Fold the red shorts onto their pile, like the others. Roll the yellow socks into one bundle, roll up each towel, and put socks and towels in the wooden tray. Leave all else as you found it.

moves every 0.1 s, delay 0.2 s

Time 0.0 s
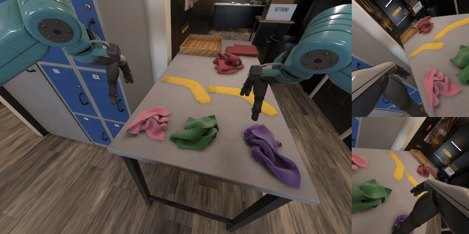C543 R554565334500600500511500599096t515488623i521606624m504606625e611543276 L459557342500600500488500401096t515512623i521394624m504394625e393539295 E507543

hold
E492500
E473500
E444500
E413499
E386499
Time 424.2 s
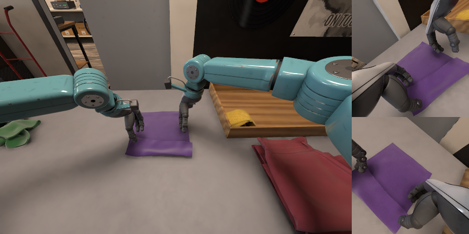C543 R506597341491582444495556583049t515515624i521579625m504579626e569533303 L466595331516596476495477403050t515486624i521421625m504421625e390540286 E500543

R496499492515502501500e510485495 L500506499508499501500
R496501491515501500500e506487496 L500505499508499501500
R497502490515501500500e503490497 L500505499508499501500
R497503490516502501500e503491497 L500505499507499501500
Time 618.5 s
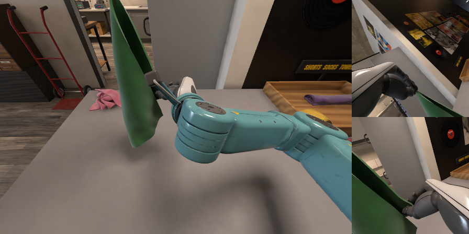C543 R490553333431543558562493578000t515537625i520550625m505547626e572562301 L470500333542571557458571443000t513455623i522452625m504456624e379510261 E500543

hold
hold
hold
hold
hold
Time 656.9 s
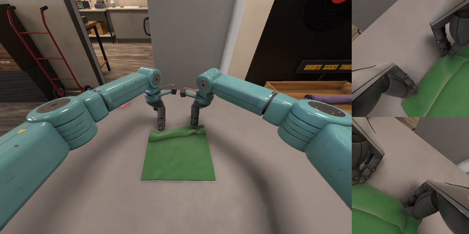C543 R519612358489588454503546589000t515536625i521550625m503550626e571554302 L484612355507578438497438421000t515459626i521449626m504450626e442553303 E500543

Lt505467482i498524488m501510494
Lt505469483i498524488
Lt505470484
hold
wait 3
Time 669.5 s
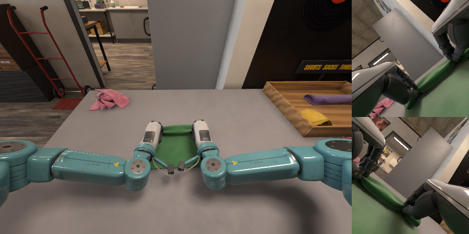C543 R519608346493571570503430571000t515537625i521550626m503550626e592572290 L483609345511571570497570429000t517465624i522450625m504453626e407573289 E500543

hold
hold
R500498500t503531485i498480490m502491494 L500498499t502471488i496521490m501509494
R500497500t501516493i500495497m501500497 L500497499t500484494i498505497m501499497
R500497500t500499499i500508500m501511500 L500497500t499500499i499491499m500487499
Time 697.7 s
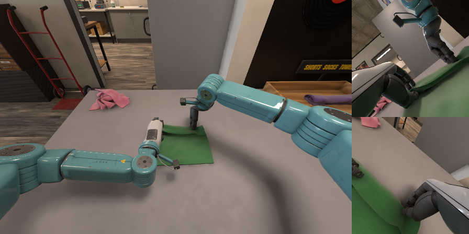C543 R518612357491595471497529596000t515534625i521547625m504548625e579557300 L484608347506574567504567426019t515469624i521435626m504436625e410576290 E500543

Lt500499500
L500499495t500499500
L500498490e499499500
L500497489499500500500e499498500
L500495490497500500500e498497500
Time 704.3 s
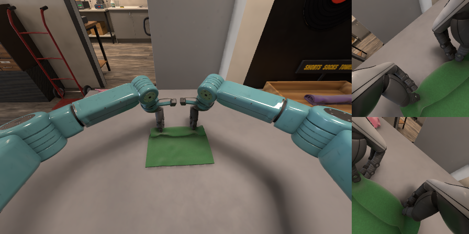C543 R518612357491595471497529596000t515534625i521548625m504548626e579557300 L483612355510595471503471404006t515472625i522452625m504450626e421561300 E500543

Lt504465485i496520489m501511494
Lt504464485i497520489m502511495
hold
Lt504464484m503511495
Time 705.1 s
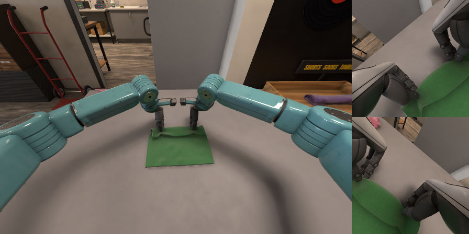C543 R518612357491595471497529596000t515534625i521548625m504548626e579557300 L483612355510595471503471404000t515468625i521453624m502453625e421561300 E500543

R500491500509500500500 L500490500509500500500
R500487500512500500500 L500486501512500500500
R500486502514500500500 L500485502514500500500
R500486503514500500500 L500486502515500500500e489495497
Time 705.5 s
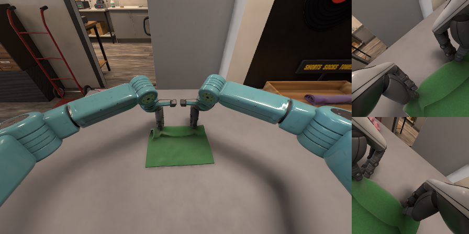C543 R518608357491598482497517598000t515534625i521547625m504548626e584556299 L483608355510598483503482402000t516467625i521453625m504453625e417560299 E500543

R500488503514500501500 L500489503515500501500
R500491503515500501500 L500491503515500501500
R500495502515500500500e510502496 L500495503514500500500
R500498502515500500500e509503496 L500497503514500500500
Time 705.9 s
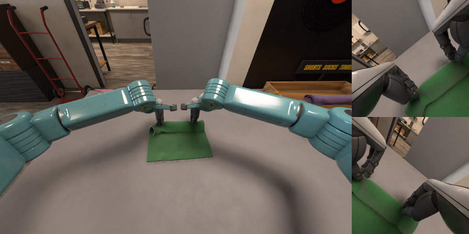C543 R518603360490599504497495600000t515534625i521547625m504548626e588557297 L483603358509599505503505400000t516467625i521452625m504453626e413560297 E500543

R500499502514500501500 L499499502515500500500
R500501501514500501500 L500501501515500501500
R500502501515500500500 L500502501515500501500m502512493
R500502501515500500500 L500502501515500500500
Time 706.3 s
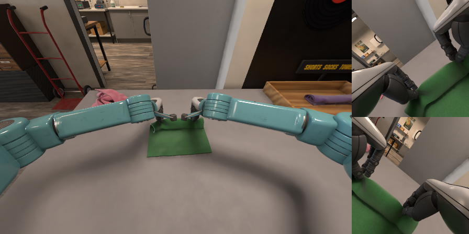C543 R518602361490597523497477597000t515535625i521547625m504548626e591558296 L483602359509597524503524403000t516466625i521452625m504453626e411562296 E500543

R500502498515500500500 L500502499515500500500e496509495
R500502494514500500500 L500502495514500501500
R501501490513500501500 L500501489513500501500
R501501485511500501500 L501501485511500500500
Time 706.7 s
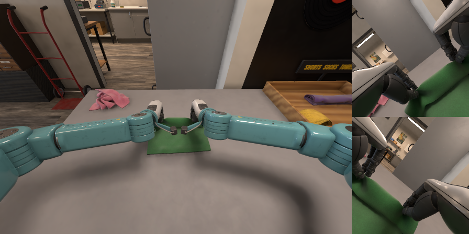C543 R518602361490588546497453588000t515535625i521547625m504548626e593565292 L483602359508588547502547412000t516466625i522451625m503453626e409567293 E500543

R500501483509500500500 L501501483509500500500
R500502483508500500500e504508494 L500502483508500500500
R500505484507500500500e503507494 L500504484507500500500
R500506485506500500500e502509494 L501507484506500500500
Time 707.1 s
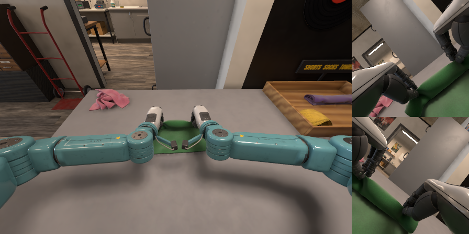C543 R518602354489580558497441581000t515535625i521547625m504548626e596570289 L483602353508580559502559420000t516465625i522451625m503453626e408572290 E500543

R501508486505500500500e502510494 L501508486505500500500
R501510486504500500500 L501510487504500501500
R500511487503500500500 L500511488
R500511489502500500500 L500511488502500500500
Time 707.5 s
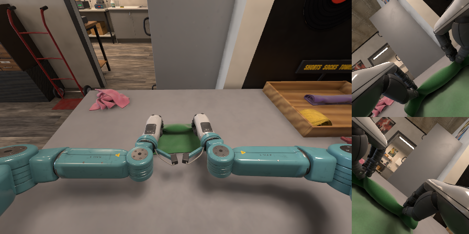C543 R519605349489576564497435576000t515535625i521547624m504548626e596572287 L483605347508576565502565424000t516465625i522451625m503453626e407575288 E500543

R500510492501500500500 L500509491e501505498
R501508494 L500508494e501502499
L500505497
R500502499
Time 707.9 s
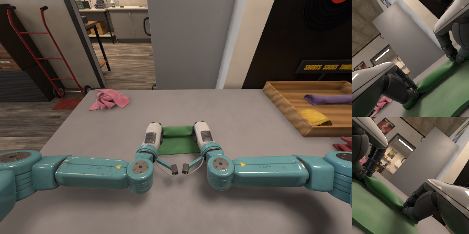C543 R519609345488574566497433574000t515535625i521547624m504548626e597576285 L484608343508574567502567426000t516465625i522451625m503453626e408578287 E500543

hold
hold
R500499500t504532485i497480489
R500497499t503524490i498488494m500494495
Rt501508497i500504500m500507498
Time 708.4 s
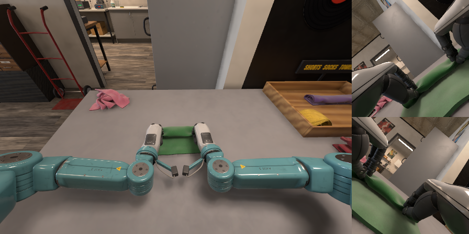C543 R519610344488574566497433574000t515535625i521547624m504548626e597577284 L484609343508574567502567426000t516465625i522451625m503453626e408579287 E500543

Rt500496500i500516501m500514500
Rt499493500i498516500m501513500
Rt500491501i498515500m500512501
Rt500495500i499506500m500505500
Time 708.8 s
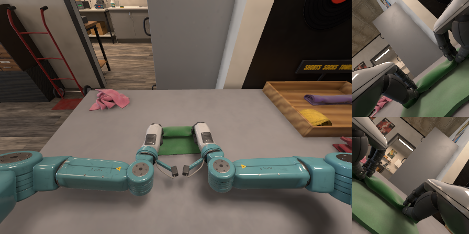C543 R519609344489574566497433575003t515536624i522553625m504554625e597577284 L484609342508574567502567426000t516465625i522451625m503453626e408579287 E500543

Rt500499500i500501500
hold
hold
R500499495i500499500
R500497490
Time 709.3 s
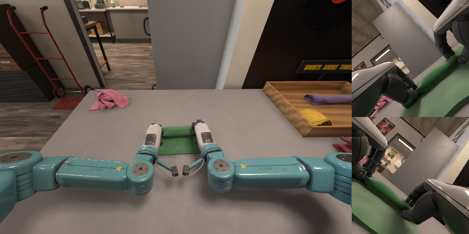C543 R519609344489574566497433575021t515529624i521565625m504565625e597577284 L484609342508574567502567426000t516465625i522451625m503453626e408579287 E500543

R500496489
R500495490498500500500
R499492491495500500500e502493504
R499491493493500500500
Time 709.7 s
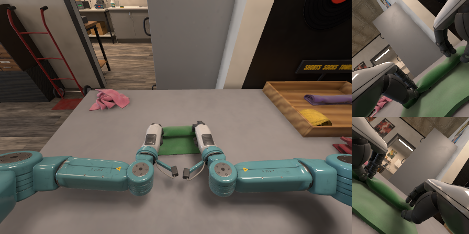C543 R519608341488574566497433575021t515529624i521564625m504565625e597577284 L484609342508574567502567426000t516465625i522451625m503453626e408579287 E500543

R500494496494500500500
R500498499
hold
hold
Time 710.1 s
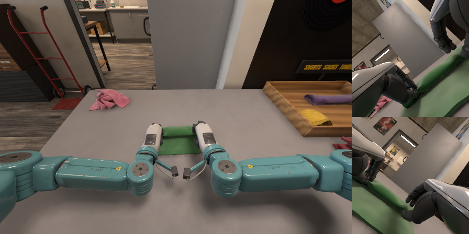C543 R519605337488580559497440580021t515529624i521564625m504565625e598574285 L484609342508574567502567426000t516465625i522451625m503453626e408579287 E500543

hold
R499497501497500500500t500497500i500503500m500503500
R499493503494500500500i500504500
R499489505490500499500
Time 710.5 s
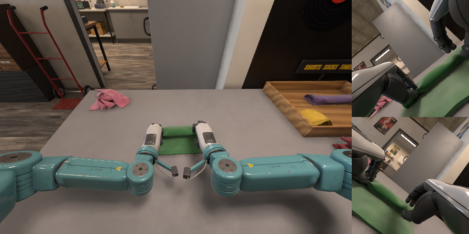C543 R518604337488581558498441581022t515528624i521565625m504565625e598574285 L484609342508574567502567426000t516465625i522451625m503453626e408579287 E500543

R498488507486500499500
R498489507485500499500
R499491508485500500500
R499494510485500500500e496483509
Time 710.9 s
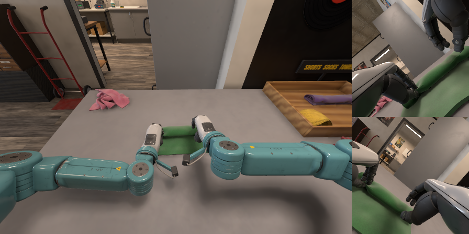C543 R518600339489590542497457590027t515526624i521568625m504568625e597568289 L484609342508574567502567426000t516465625i522451625m503453626e408579287 E500543

R499497511485500499500e495484509
R500498513485500499500e494487508
R500500514485500500500e493489507
R500501516486500500500
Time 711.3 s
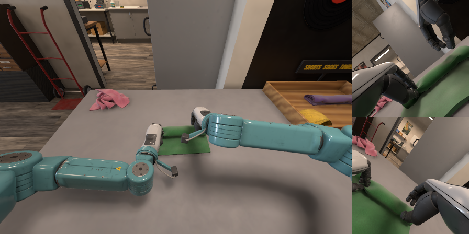C543 R518599343490597521497479598027t515526624i521568625m504568625e595562292 L484609342508574567502567426000t516465625i522451625m503453626e408579287 E500543

R501502517486500499500
R500503519485500500500
R500504520486500500500
R500504517489500500500
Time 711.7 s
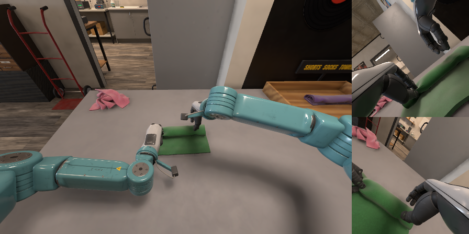C543 R518600350491600499497501600027t515526624i521568625m504568625e590558296 L484609342508574567502567426000t516465625i522451625m503453626e408579287 E500543

R500504512492500500500
R500502507496500500500
hold
hold
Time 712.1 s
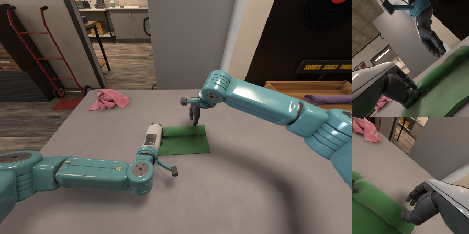C543 R518601354491599486497514599027t515526624i521568625m504568625e586557298 L484609342508574567502567426000t516465625i522451625m503453626e408579287 E500543

hold
R501502500t500499500m500501500
R501505501
R500508502500499500500
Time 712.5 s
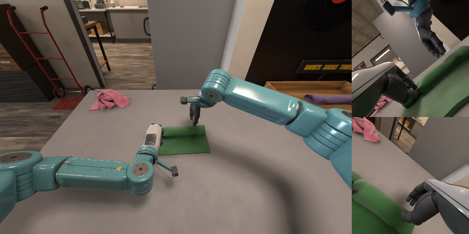C543 R518601355491599486497514599027t515526624i521568625m504568625e586557298 L484609342508574567502567426000t516465625i522451625m503453626e408579287 E500543

R500509502
R500510501
R500511501
R500511501
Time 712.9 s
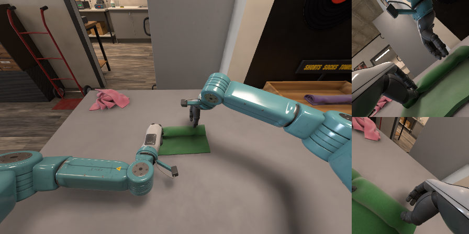C543 R518604355491599486496514599028t515525624i521568625m504569625e585559298 L484609342508574567502567426000t516465625i522451625m503453626e408579287 E500543

R500510501
R500510500501499500500
R500510499502499500500
R500509499503500500500
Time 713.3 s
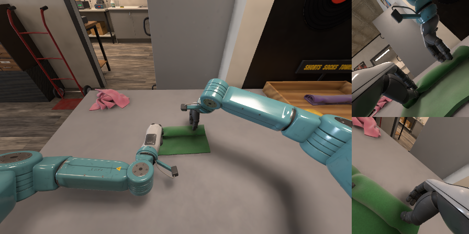C543 R518609356491599486495513599028t515525624i521568625m504569625e585561297 L484609342508574567502567426000t516465625i522451625m503453626e408579287 E500543

R500507499e502500499
hold
Rt500501500
R501505500
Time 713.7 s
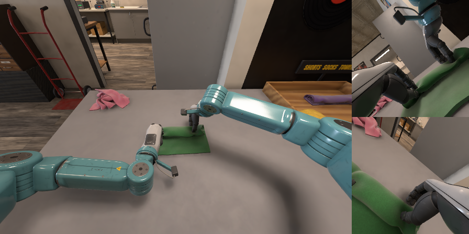C543 R518611356491599489495510599028t515525624i521568625m504569625e586562297 L484609343508574567502567426000t516465625i522451625m503453626e408579287 E500543

hold
Rt500502500i500498500m500497500
R501505500498500499500t500504500i500496500m500495500
R501505500495500499500m500495500
R500504500494500499500t500504500i500496500m500495500
R500504499494500499500t499504500i500496500m500495500
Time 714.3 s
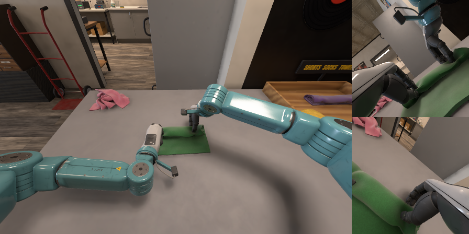C543 R518611355491599488495512599025t515526624i521566625m504566625e586562297 L484609343508574567502567426000t516465625i522451625m503453626e408579287 E500543

R501504499494500500500t499505500i500496500m500495500
R501504499494500500500i500496500m500494500
R500504499493500499500t500505500i500495500m500494499
R500504499494500499500t500501500i500495500m500493499
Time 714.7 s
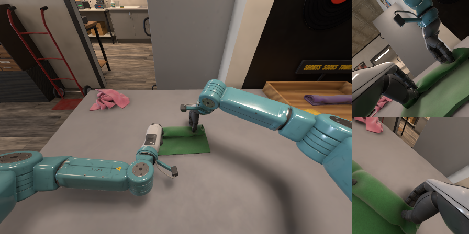C543 R518611355491597479495521598018t515529625i521562625m504561626e583561298 L484609343508574567502567426000t516465625i522451625m503453626e408579287 E500543

R501504499496501499500i500495500m500493499
Ri500494500
Ri500494500m500494500
R500503499500500500500i500493499m500494499
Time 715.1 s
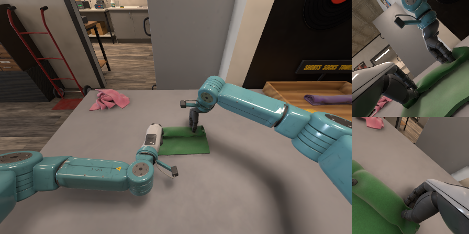C543 R518612354492595471496529596013t515527625i521556626m504554626e580560299 L484609343508574567502567426000t516465625i522451625m503453626e408579287 E500543

Ri500493498m500494499
Rt501513497i499494498m500497498
Rt502525493i498488495m501494496
Rt504536486i497482491m501490494
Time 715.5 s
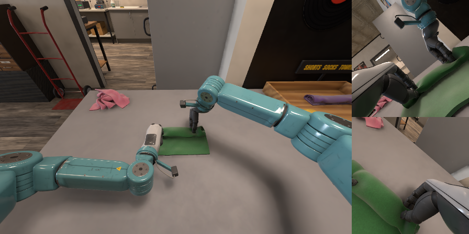C543 R518612354492595471496529596010t515526625i522550625m504550626e581560299 L484609343508574567502567426000t516465625i522451625m503453626e408579287 E500543

Rt505538485i498480490m501489494
hold
hold
Rt505538484i498479489m503489494 L500501500t503468486i497522489m502510494
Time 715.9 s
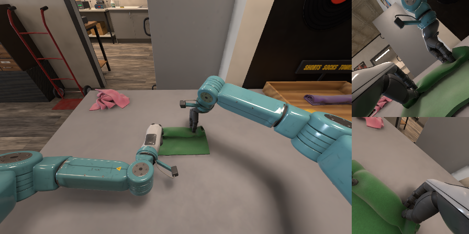C543 R518612354492595471496529596004t514529625i521548625m502549625e581560299 L484609343508574567502567426000t516465625i522451625m503453626e408579287 E500543

L500499500t502478491i498511495m501502496
Rm503488494 Lt500495498i500493501m500490499
Lt499505500i500486500m499484499
Lt499508500i500488499m501486500
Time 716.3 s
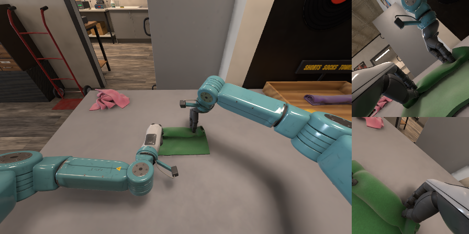C543 R518612354492595471496529596004t514530625i521548625m503549625e581560299 L484609342508574567502567426000t516465625i521451625m505452626e408579287 E500543

Rt505539484 Li500488498m501489500
Ri497479489 Lt500504500i500495500m500497500
Rm502488494 Li500499500
Li500501501
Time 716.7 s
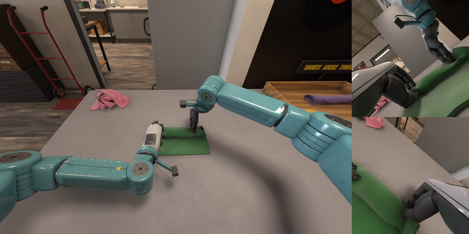C543 R518612354492595471496529596004t514530625i521548625m503548625e581560299 L484609342508574567502567426019t515470624i521437625m504435625e408579287 E500543

Rt505539483i496478488m502487493 Lt500495500i500499500
L500499496t501491498i500502499
L499498491t501490498i500503499m500502500
Rt505540483 L499497489t500494499
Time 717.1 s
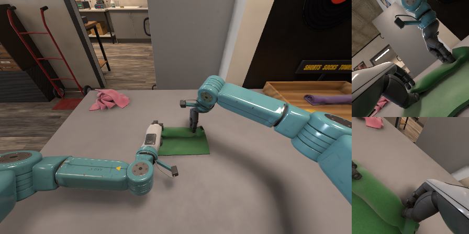C543 R518611354492595471496529596004t515529625i522547625m504548626e581560299 L484609342508574567502567426019t515469624i521435625m504435625e408579287 E500543

L500495490498500500500t499507502i500499501m500500501
L501493491495500500500t499509502m500499500
L501491493493500500500i500499501m500499500
L500494496494500501500
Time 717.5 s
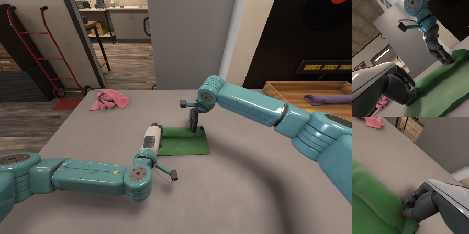C543 R518611354492595471496529596003t515529625i522547625m503548626e581560299 L483607338508575566502566425011t515463623i521437625m504436625e407579286 E500543

hold
L500500500
hold
Lt500501500i500499500m500499500
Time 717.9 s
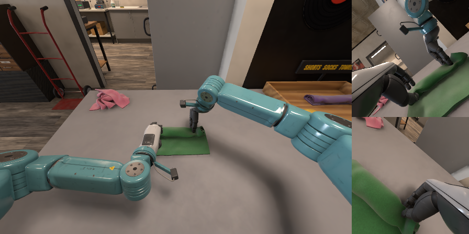C543 R518612354492595471496529596003t515529625i522547625m503548626e581560299 L483605336508580560502560420020t515471624i521436626m504436625e407578287 E500543

L500498501497500500500t500504500i500496500m500496500
L499495502494499500500e499492505
L498491505491499499500e498488507
L498489507487500499500e498486507
L498490507485500500500e498485507
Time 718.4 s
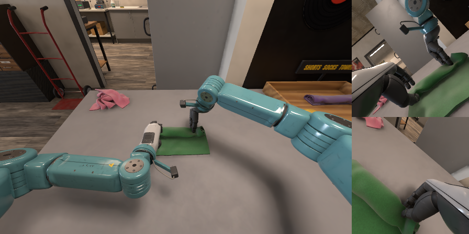C543 R518611354492595471496529596003t515529625i522547625m503548626e581560299 L483604336507582557502557418026t515473624i521433626m504433625e407576288 E500543

L499491508485500500500
L500494510485500499500
L500497511485500499500
L500499513485500500500
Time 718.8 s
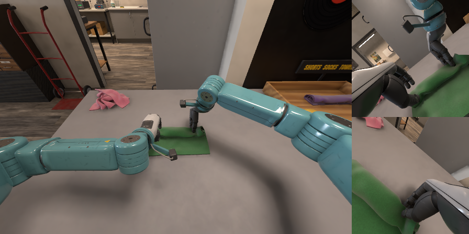C543 R518611354492595471496529596003t515529625i522547625m503548626e581560299 L482600338508592539503539408028t515475624i521432626m504432625e406570291 E500543

L500500515485500500500
L500501517485500499500
L500502519485500499500
L501503521485500500500
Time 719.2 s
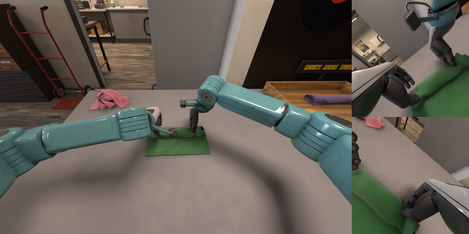C543 R518611354492595471496529596003t515529625i522547625m503548626e581560299 L482599343508599514503514401028t515475624i521432626m504432625e409565294 E500543

L500504522486500500500e514489509
L500504519488500499500
L500504515491500499500
L501503509
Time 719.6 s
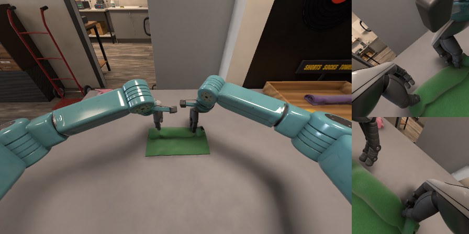C543 R518611354492595471496529596003t515530625i522547625m503548626e581560299 L482601350509599494503494400028t515475624i521432626m504432625e413562297 E500543

L501501504499500500500
hold
hold
L499503500
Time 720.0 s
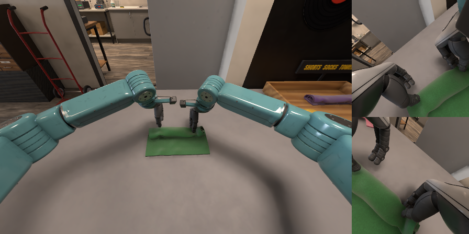C543 R518611354492595471496529596003t515530625i522548625m503548626e581560299 L483601354510599486503486401028t515475624i521432626m504432625e417561298 E500543

L499506499
L500510499
L500512498
L500513498
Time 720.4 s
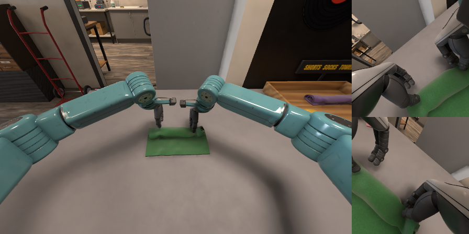C543 R518611354492595471496529596003t515530625i522548625m503548626e581560299 L483604354510599486503486401028t515475624i521432626m504432625e416562298 E500543

L500512499
L500512500502500499500
L500512499503500500500
L500511499502500500500
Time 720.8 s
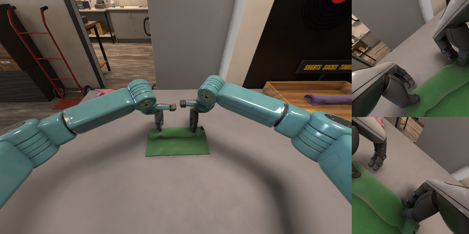C543 R518611354492595471496529596003t515530625i522548625m503548626e581560299 L482609353510599487503487401028t515475624i521432626m504432625e416565297 E500543

L501508500502500500500
L500506500
Lt501499500
hold
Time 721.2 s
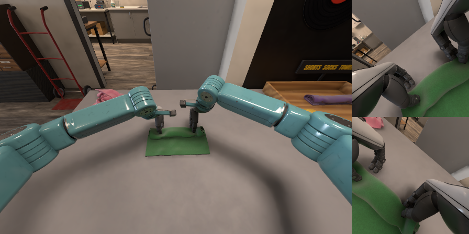C543 R518611354492595471496529596003t515530625i522548625m503548626e581560299 L483611353510599490503490401029t515475625i521432626m504432625e415567296 E500543

hold
L500504500497500500500t500494500i500506500m500505500
L500504499494500500500
L500504499494500500500i500506500m500505500
L500504500494500500500t500494500i500506500m500505500
